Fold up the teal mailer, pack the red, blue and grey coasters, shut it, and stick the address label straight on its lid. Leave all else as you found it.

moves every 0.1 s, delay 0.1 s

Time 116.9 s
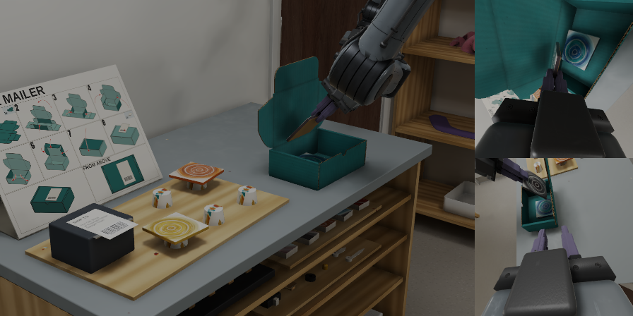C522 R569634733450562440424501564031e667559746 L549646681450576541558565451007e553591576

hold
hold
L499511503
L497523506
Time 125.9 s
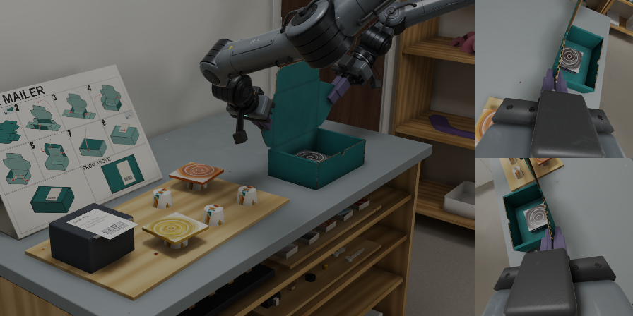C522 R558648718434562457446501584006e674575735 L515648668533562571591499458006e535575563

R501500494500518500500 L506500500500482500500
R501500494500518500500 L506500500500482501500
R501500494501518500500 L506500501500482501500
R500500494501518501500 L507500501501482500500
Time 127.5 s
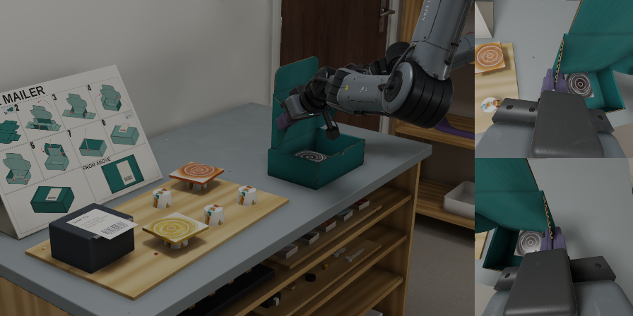C522 R559648709431562537548501588006e681597704 L524647669452563562579500561006e575596551

R496500495500518500500 L505500505500482500500
R497500495501516500500 L505500504500483501500
R500501495504510504500 L506502501503490504500
R503503495507504508500e495502493 L507503498507497508500e506501499
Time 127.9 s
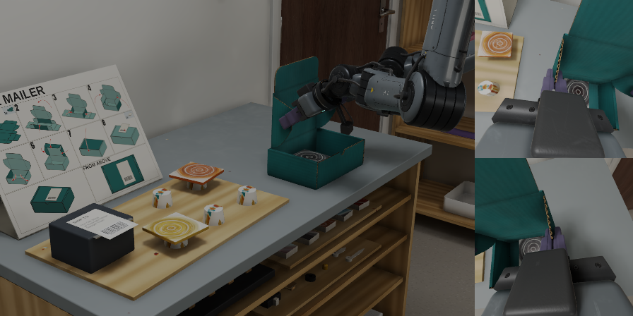C522 R558648708441562552566500575006e672600696 L526648671439562549563500578006e582600560

R506505494508500509500 L507505495508500510500
R505505495508500509500 L506505496508500510500
R505505495508500510500 L506505496508500510500
R505505495508500510500 L506505496508500510500
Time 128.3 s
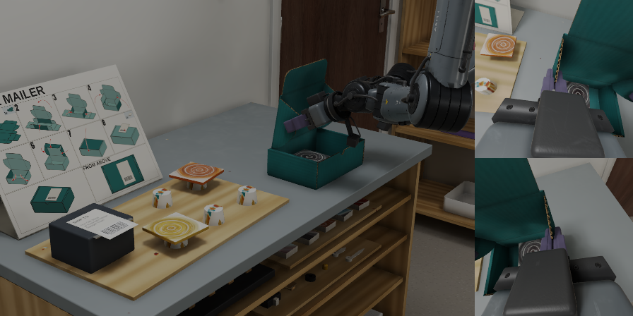C522 R560650705435546561569501573006e671601692 L529650669430546555561499579006e586600558

R506506495508500509500 L506506496508500510500
R505506496508500509500 L505507496508500509500
R504507496508500509500 L505507496507500509500
R504507496508500510500 L505507497507500510500
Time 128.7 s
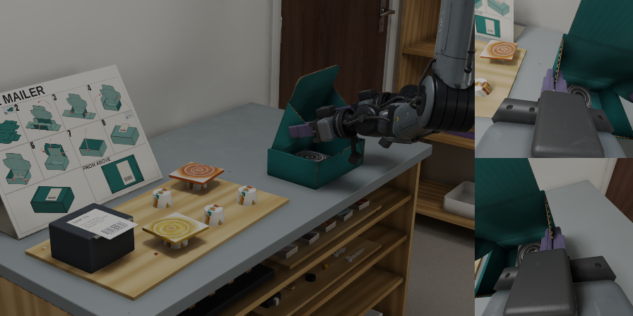C522 R562652704430530565568502573006e671602688 L531652667425530559561498579006e589601559

R504507496508500510500 L505507497508500510500
R504506496508500509500 L504507497507500508500
R502504497505500505500 L502505498504500505500
R501501499 L501502500
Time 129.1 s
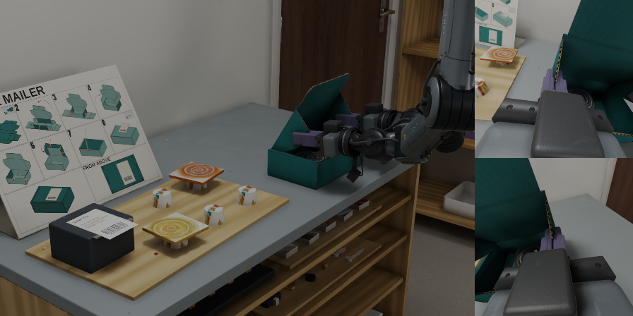C522 R563655702427512567568503573006e666602680 L533655666422512562562497579006e593602563

hold
hold
L500501500500500500516
hold
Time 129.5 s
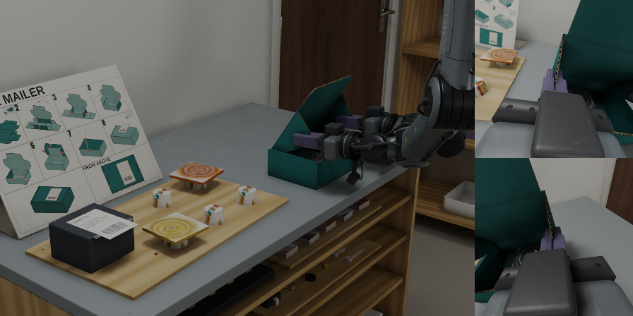C522 R564655702427510567568503573006e666602678 L533655666422510562562497579006e593602564

hold
hold
L503499498
L520495486498501501500
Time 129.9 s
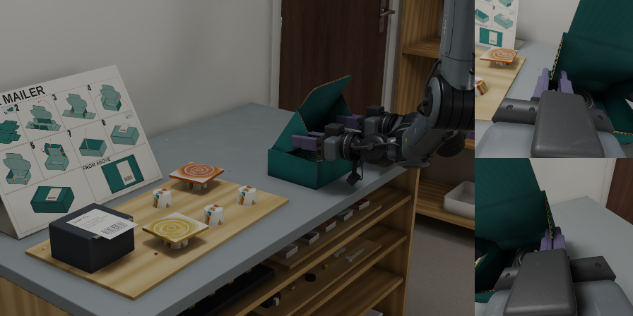C522 R564655702427510567568503573006e666602679 L533655665422510562562497579022e593602564

L537491475495503503496
L536486480487507507500e496490463
L523480494479512511493
L512476502475514513500
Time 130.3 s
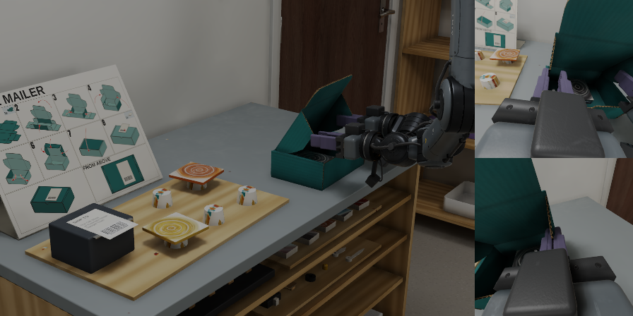C522 R564655702427510567568503573006e666602679 L546650658426513566567513573022e591598549

L510478504475515513490
L510479506475515513500
L509479505475515513500
L509479504475515513500
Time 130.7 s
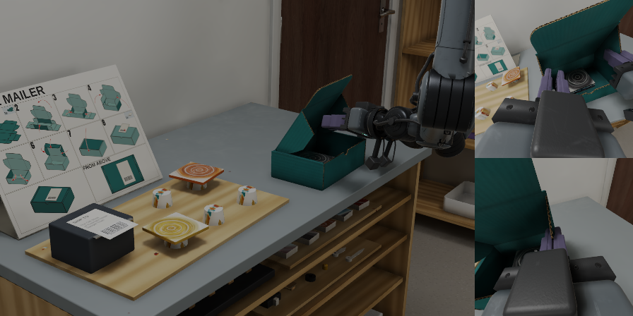C522 R564655702427510567568503574006e666602679 L550642659437525573574547548012e582594542

L509479504475515513496
L510479504475515513500
L509479504475515513500e483495502
L508480503475514513500e486498507
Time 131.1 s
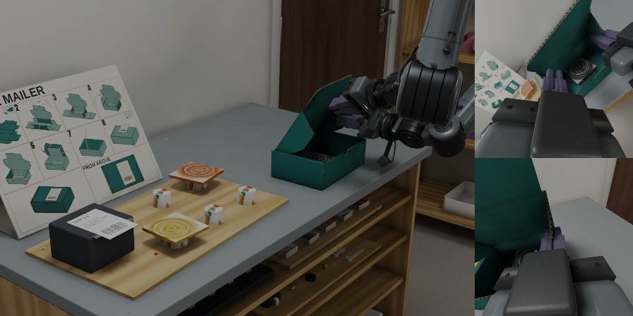C522 R564655702427510567568503574006e666602679 L555631661448544573566575503006e571589539

L508479504475514513494e493504512
L507477508475515513500
L503477514476514512500e501517538
L495479530484509508500e499519553
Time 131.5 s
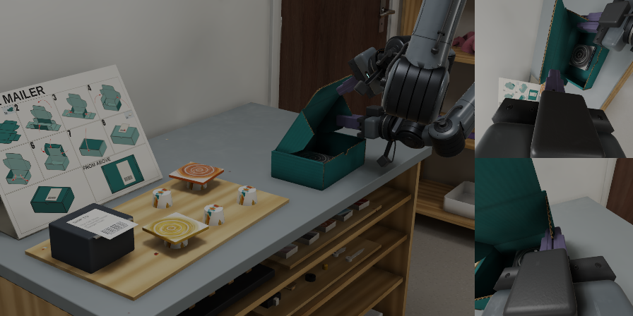C522 R564655702427510567568503573006e666602679 L558623663453558566549580465000e569591544

L487484545493504504500
L480504545
L480524533
L494527510
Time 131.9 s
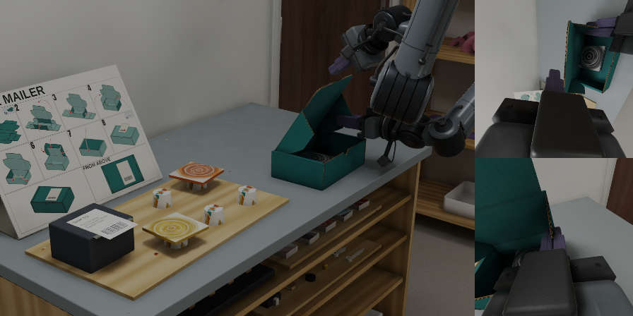C522 R564655702427510567568503574006e666602679 L554618680453564561539577449000e568597565

L510522492
L514521485
L509523487
L504525491502500502500
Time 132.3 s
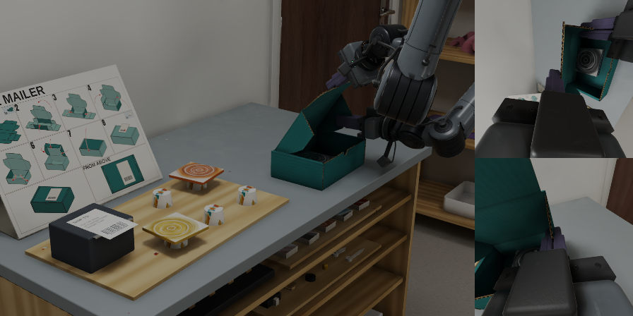C522 R564656702426509567568503574006e665602678 L555629679453564561539577450000e571597561

L501526495504500504500
L499521498508500507500
L497516500511500509500
L499510499507500506500
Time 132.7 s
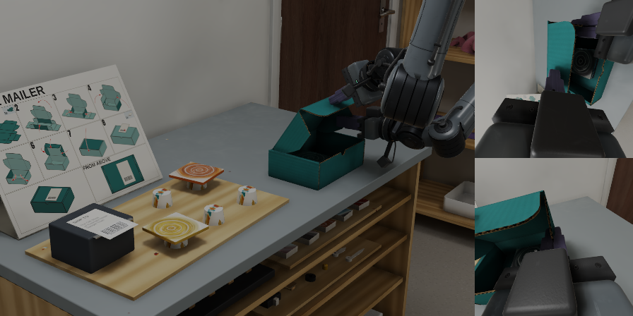C522 R564655702427510567568503574006e665602678 L556636678449555566534583456000e572597558

L500505499502500502500
hold
hold
hold
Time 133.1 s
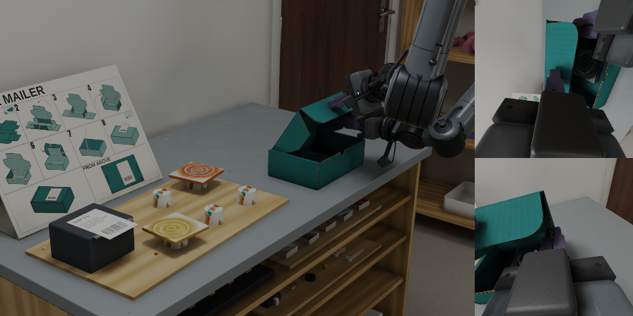C522 R564655702427510567568503574006e665602678 L555638678446547570529588462000e573597557

hold
hold
R499499501
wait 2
R500499500
hold
R500499500500501500516
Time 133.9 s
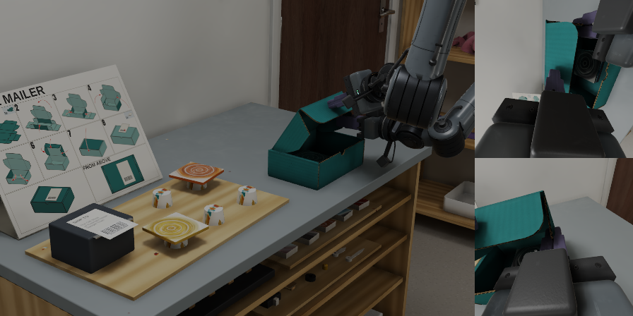C522 R564655702427510567568503574006e665602678 L555638678446547570529588462000e573597557

hold
R500499500500500500500
hold
hold
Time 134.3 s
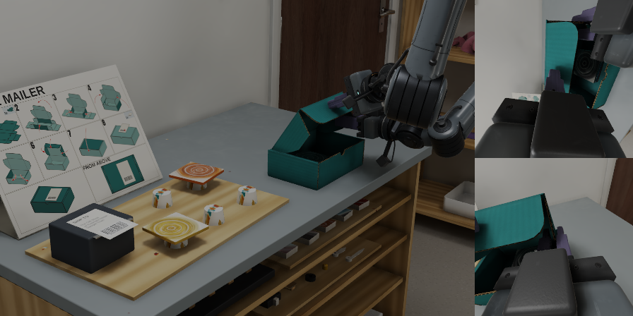C522 R563655702427509568568503573021e665602678 L555638678446548570529588462000e573597557

hold
R511500492500499499500 L500502499
R530497478500498498500e537503494
R538494480501492494492e556501508
